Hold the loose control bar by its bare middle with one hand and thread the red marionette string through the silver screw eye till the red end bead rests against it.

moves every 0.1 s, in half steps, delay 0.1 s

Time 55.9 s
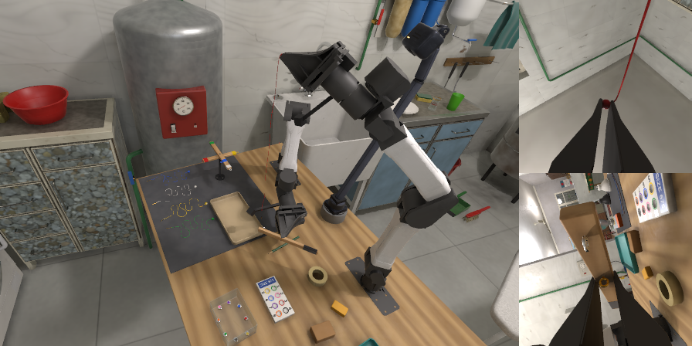C540 R531686389516514402506599515017 L512551403423451541453500412008

hold
hold
hold
hold
hold
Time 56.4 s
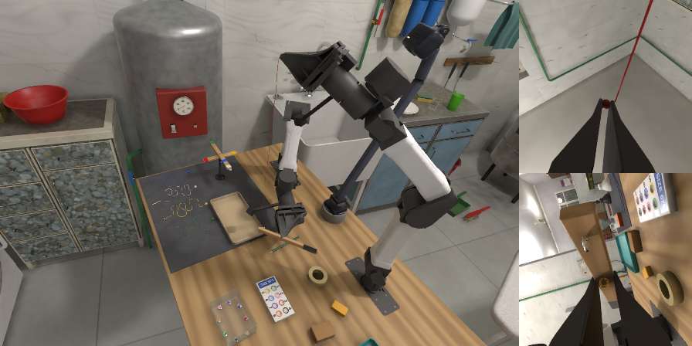C540 R531686389516514402506599515017 L512551403423451541453500412008

hold
hold
hold
hold
hold
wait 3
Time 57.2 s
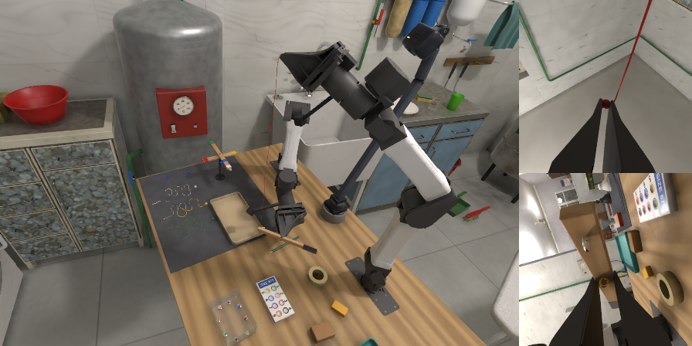C540 R531686389516514402506599515017 L512551403423451541453500412008

hold
hold
hold
hold
hold
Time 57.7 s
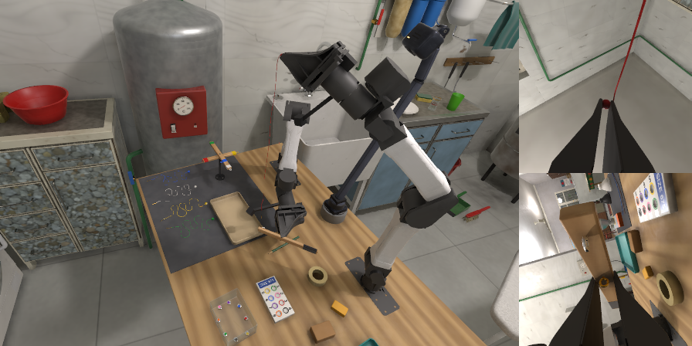C540 R531686389516514402506599515017 L512551403423451541453500412008

hold
hold
hold
hold
hold
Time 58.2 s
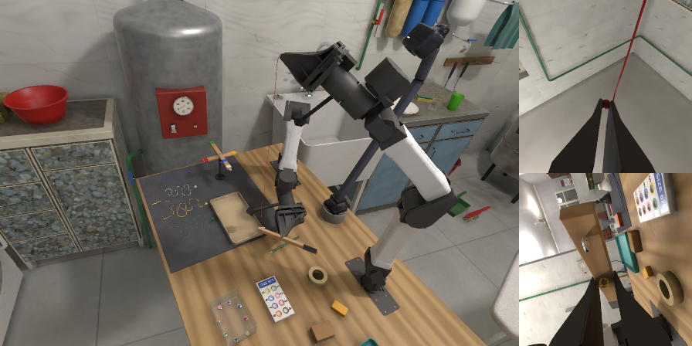C540 R531686389516514402506599515017 L512551403423451541453500412008

hold
hold
hold
hold
hold
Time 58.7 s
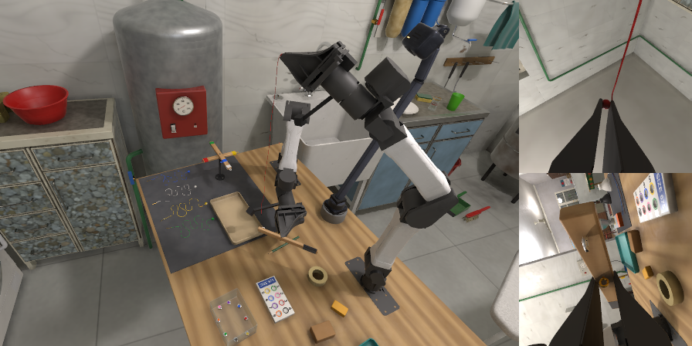C540 R531686389516514402506599515017 L512551403423451541453500412008

hold
hold
hold
hold
hold
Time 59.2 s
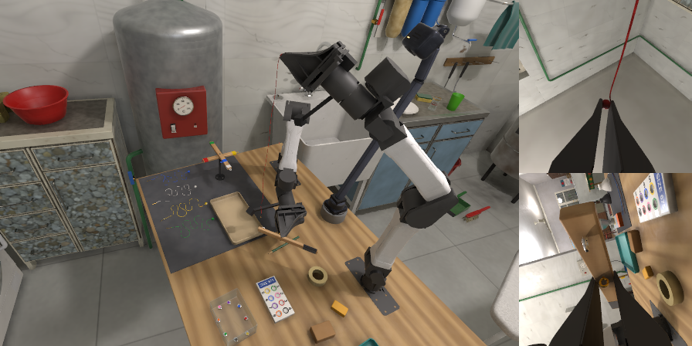C540 R531686389516514402506599515017 L512551403423451541453500412008

hold
hold
hold
hold
hold
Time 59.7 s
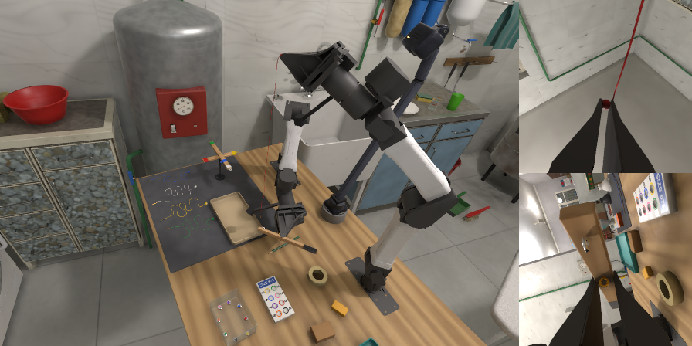C540 R531686389516514402506599515017 L512551403423451541453500412008

hold
hold
hold
hold
hold
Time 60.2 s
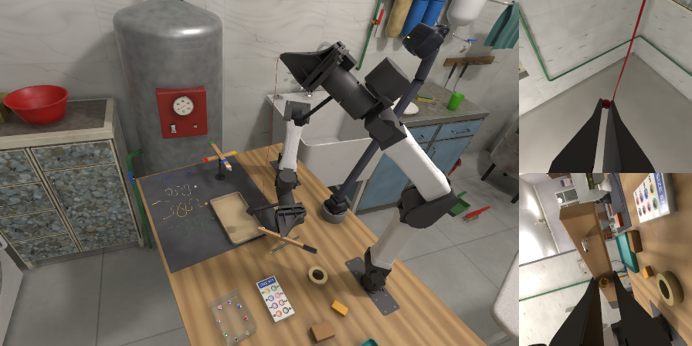C540 R531686389516514402506599515017 L512551403423451541453500412008

R500482503
hold
hold
hold
hold
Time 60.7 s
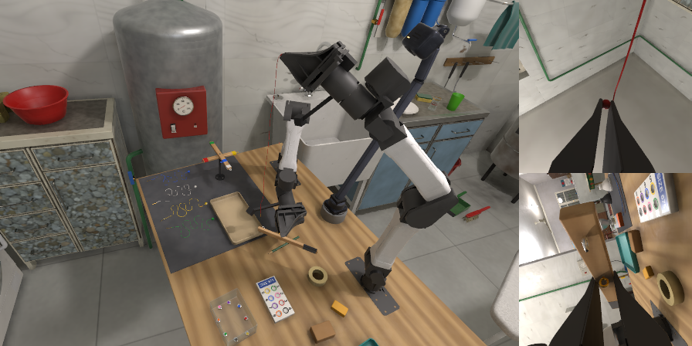C540 R531686389516514402506599515017 L512551403423451541453500412008

hold
hold
hold
hold
hold
